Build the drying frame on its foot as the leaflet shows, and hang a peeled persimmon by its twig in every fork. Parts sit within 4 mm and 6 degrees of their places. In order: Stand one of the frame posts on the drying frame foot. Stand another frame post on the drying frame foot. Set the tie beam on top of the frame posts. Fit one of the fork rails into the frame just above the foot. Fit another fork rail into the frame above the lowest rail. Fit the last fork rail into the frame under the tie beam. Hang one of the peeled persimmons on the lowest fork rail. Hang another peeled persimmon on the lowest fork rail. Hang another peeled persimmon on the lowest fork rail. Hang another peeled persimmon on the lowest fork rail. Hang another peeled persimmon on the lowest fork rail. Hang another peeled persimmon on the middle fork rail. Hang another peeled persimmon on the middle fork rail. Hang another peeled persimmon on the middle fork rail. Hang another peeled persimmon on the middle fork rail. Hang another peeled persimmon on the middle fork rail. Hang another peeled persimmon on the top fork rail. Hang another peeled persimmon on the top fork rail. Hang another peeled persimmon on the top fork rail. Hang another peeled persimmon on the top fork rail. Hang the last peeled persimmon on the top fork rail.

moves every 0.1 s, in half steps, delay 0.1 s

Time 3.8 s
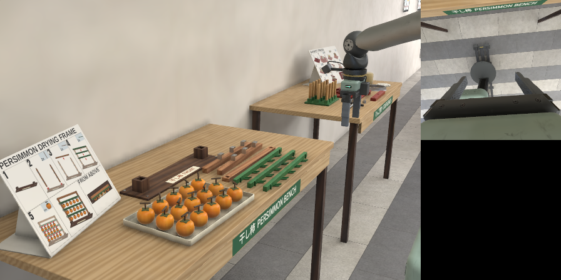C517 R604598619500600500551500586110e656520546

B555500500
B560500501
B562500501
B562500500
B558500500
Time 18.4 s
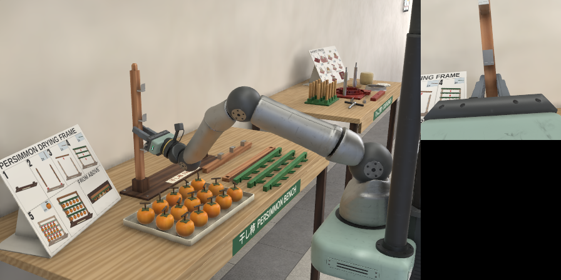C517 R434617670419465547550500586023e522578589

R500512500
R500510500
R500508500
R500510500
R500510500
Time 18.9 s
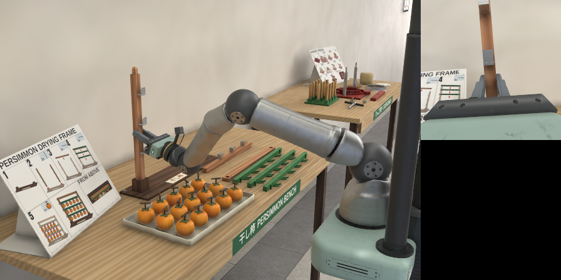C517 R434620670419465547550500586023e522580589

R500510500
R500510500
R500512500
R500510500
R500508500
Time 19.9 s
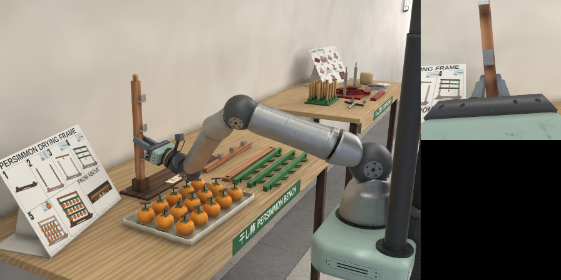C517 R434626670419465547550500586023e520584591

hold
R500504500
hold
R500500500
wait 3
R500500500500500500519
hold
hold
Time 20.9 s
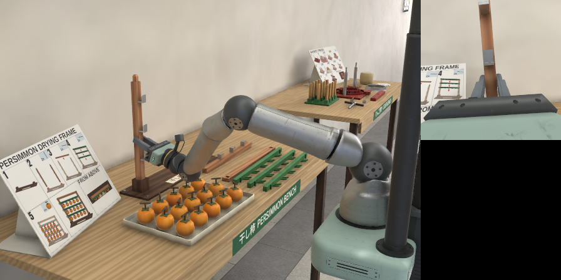C517 R434626670419464547550500586038e520584591

hold
hold
hold
hold
hold
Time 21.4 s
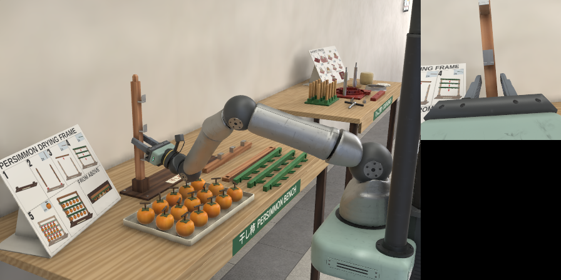C517 R434626670419464547550500586042e520584591

hold
hold
R516492491
R532482482
R548472480496502499500
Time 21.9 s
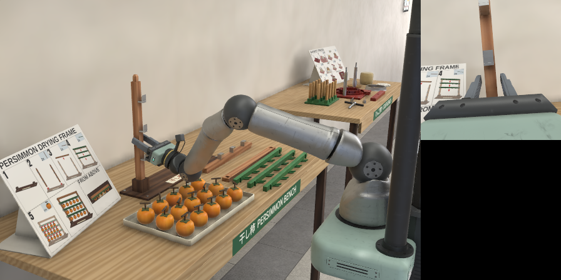C517 R436625669419465547550500586042e521581589

R556474487491504497494
R550492510481506493500
R539516534473510488500
R534528547469512486500
R533530549469512486500
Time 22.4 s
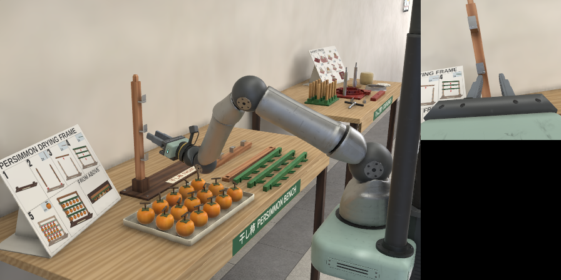C517 R448623670420476555555509583036e527569587

R533534549467512486500
R535532549468512484500
R535532549470514484500
R536534547470514483500e520480516
R536534547470514483500
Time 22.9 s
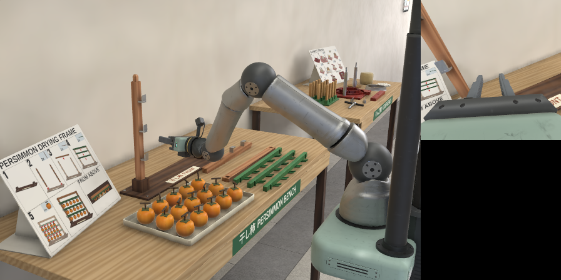C517 R459633685427509568568525569036e534560594

R539532549470514483500
R538534548468514482500
R538532548468516482500
R538532546470516483500
R537532544470514483500
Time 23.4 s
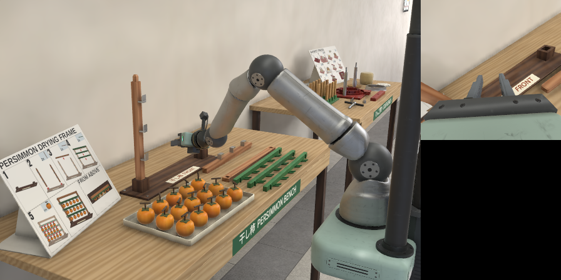C517 R468641697440537571580530552036e539557601

R538532546471516485500
R538532546471518485500
R538532542473520486500
R538528542475522486500
R536528541476524485500
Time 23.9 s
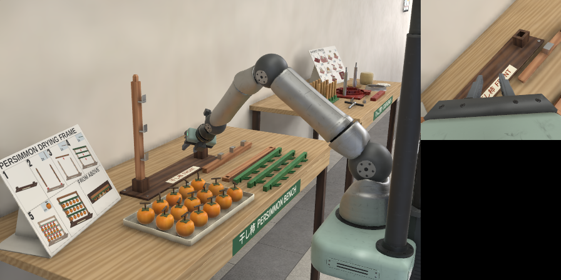C517 R479650710459563565591529530036e543558611

R538526542480528486500
R537526539483528487500
R535524539486528486500
R535522539492530486500
R532522535497532486500
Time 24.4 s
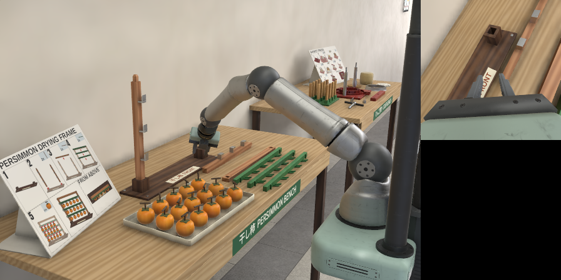C517 R489657721484579559598520500036e538569616

R532518533503532486500
R532516535507532486500
R531514533507532486500
R529516532509532486500
R529514530510532485500
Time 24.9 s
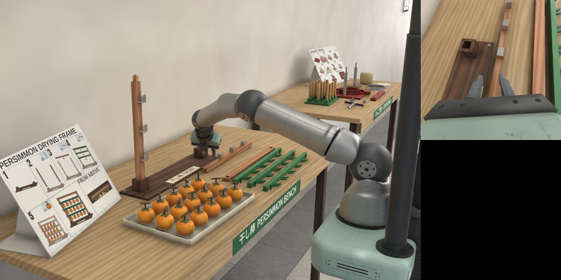C517 R499663731516577561594506467036e530592620

R526514527509528486500
R521510523508522490500
R512506513505514493500
R507504505501506496500
hold
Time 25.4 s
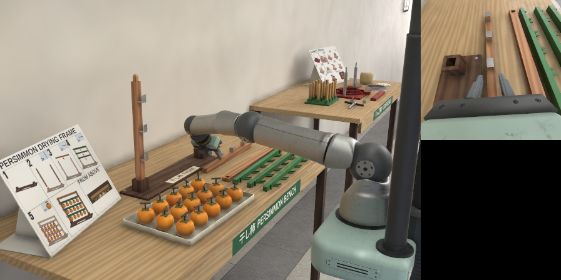C517 R504666737536571561586500449036e531605626

hold
hold
R507516515
R516532532
R522542538
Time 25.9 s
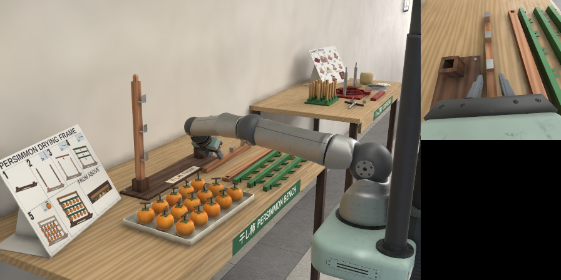C517 R506668739537571561586500449036e532607628

R517538534
R514530526
R511520517
hold
R499502502
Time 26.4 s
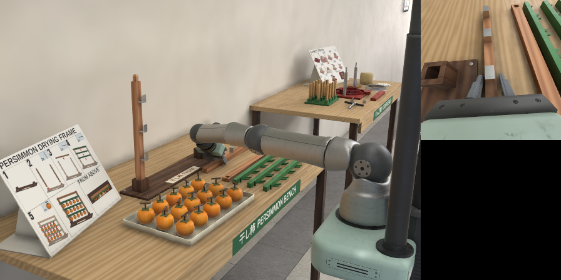C517 R510676746536571561586500449036e540619638

R500500500500500500464
R500500500
hold
hold
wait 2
R502490501
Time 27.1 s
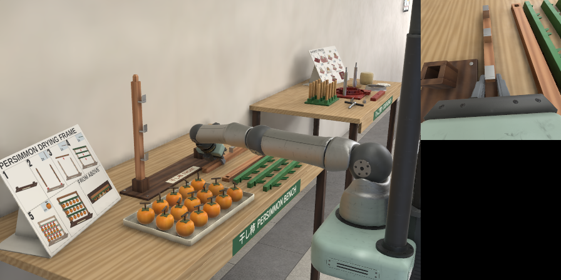C517 R510676746536571561586500449023e541619638

R503482497
R510484478
R517490459
R524494447
R531498441
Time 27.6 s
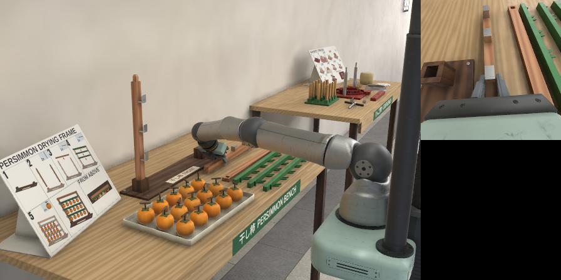C517 R512673742536571561586500449023e533609630

R528502442
R519508460
R511512483
R502512494
hold
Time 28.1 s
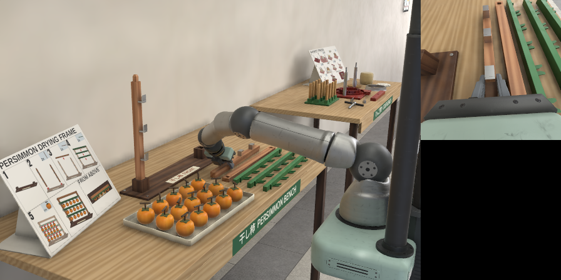C517 R518675730536571560586500449023e526598616

R499504502
hold
hold
hold
R500500500500500500517
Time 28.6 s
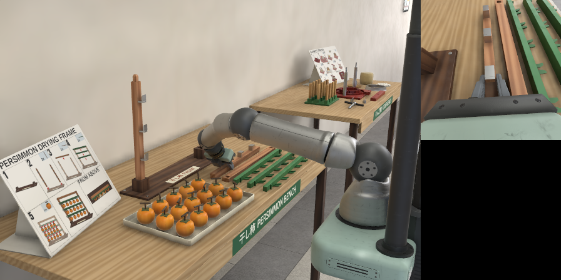C517 R518676730536571561586500449023e526599616

hold
hold
hold
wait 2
R503500503497500503500
R507498511492500505500
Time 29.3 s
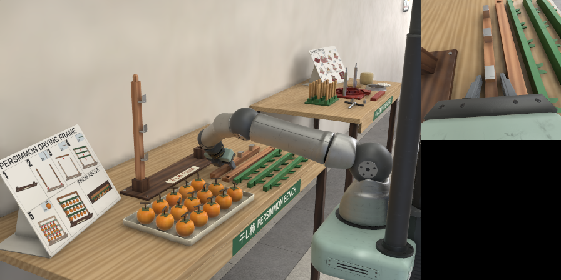C517 R518676730536571560586500449040e526599616

R513496522484500509500
R517496530478500513500
R522498534475500514500
R521502536473500516500
R520504537474500518500
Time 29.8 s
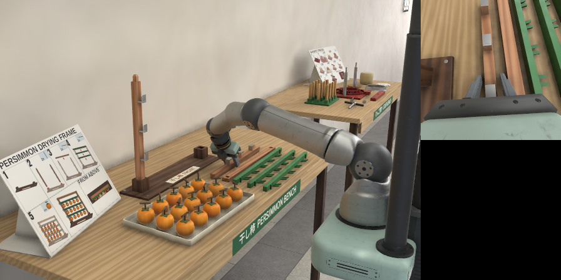C517 R522676737528584546586499449040e535595629

R520506533477500517500
R513506522481500510500
R508504514489500507500
hold
R501500503499498502500
